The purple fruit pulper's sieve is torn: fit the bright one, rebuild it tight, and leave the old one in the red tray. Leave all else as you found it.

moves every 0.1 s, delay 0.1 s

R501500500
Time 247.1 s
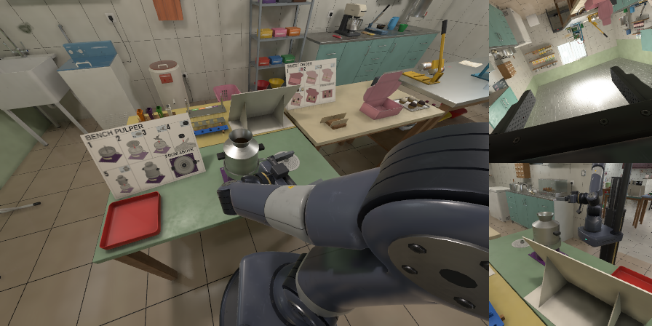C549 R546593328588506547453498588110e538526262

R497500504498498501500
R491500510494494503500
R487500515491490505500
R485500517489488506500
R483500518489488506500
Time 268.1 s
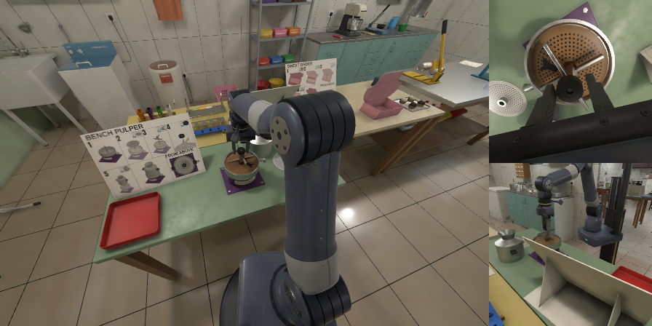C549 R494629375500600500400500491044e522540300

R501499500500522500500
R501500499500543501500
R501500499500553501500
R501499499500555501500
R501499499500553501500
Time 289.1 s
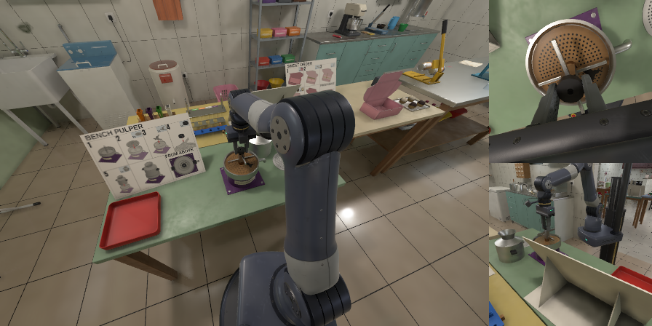C549 R494629375499600499590501544034e522540300

R500498499501446498500
R500498499502446498500
R500497499502446498500
R500497499502445499500
R500497499502445499500
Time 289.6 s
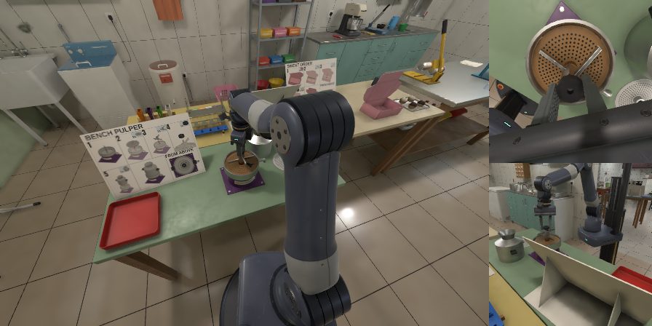C549 R494629375500600499508501600034e522540300

R500497499502446499500
R500497499502446499500
R500497499502447499500
R500497499502445499500
R500497499502445499500
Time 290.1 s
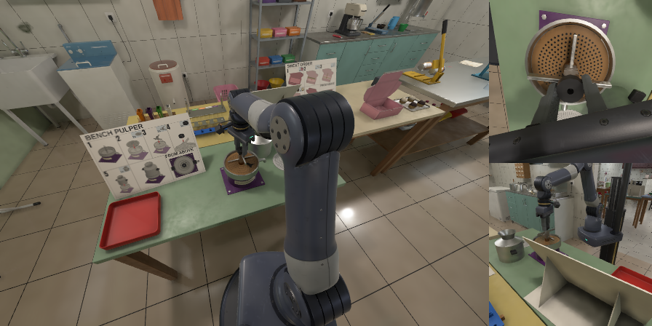C549 R494629375500600499419501559034e522540300

R500497499502446500500
R500497499501449500500
R500497499501466500500
R500497499501488500500
hold
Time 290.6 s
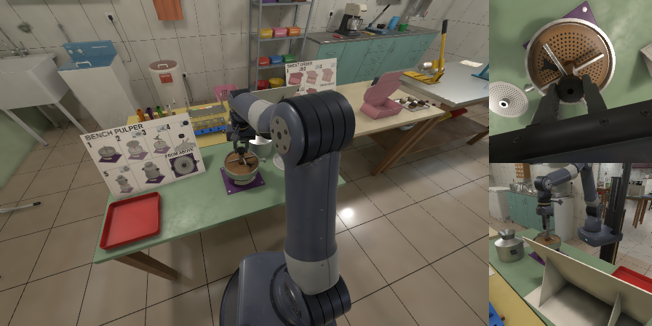C549 R494629375500600499400500492034e522540300

hold
R501499499500500500500
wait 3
R501499499500500500510
R501499499500500500509
hold
hold
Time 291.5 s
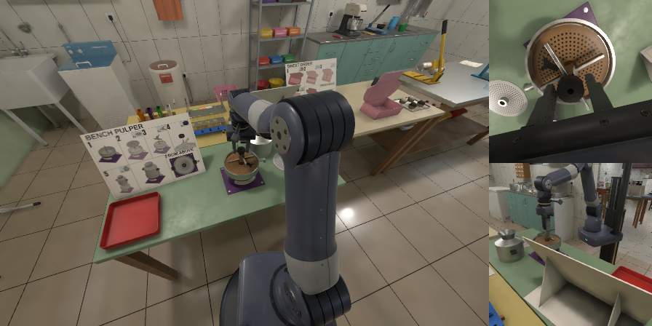C549 R494629376500600499400500492043e522540300

R500499499501507500500
R500498499501527501500
R500498499500546501500
R501499499500553501500
R501499499500554501500
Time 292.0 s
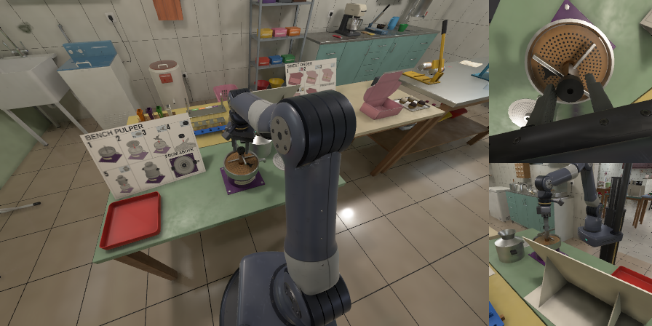C549 R494628376500600500412500548043e522539300

R501499499500554501500
R501499499500554501500
R501500499500555501500
R501500499500554501500
R501499499500554501500
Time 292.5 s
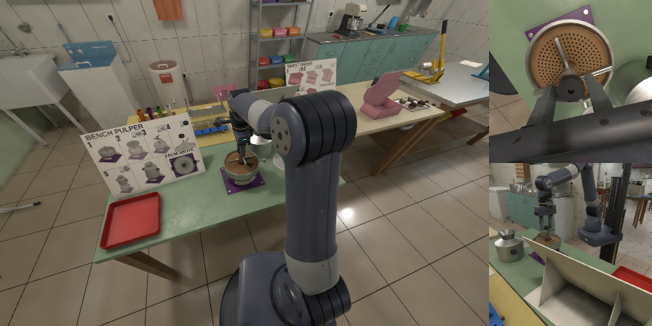C549 R494628375500600500496500600043e522539299

R501499499500554501500
R500499500500554501500
R500500500499554501500
R501500499500554501500
R501499499500555501500
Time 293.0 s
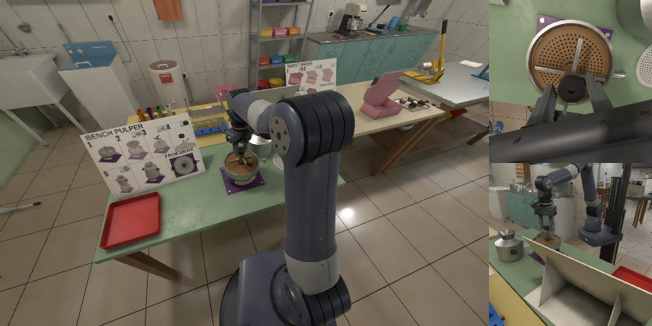C549 R494628376501600500584499555043e522540300

R501499499500554501500
R501500499500555501500
R501499499500554501500
R501499499500554502500
R501499500500553502500
